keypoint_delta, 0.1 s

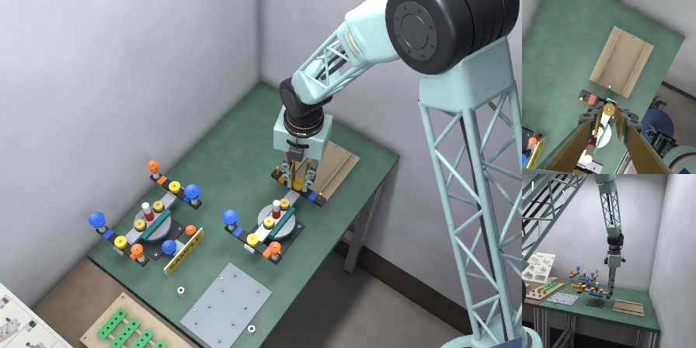R 81 1175 751, 0 100 0, 95 0 -32, 27. Base. Camera 1312, -1 84 55, 100 1 0

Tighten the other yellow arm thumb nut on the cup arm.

R500500500513500511487500489 B500500500
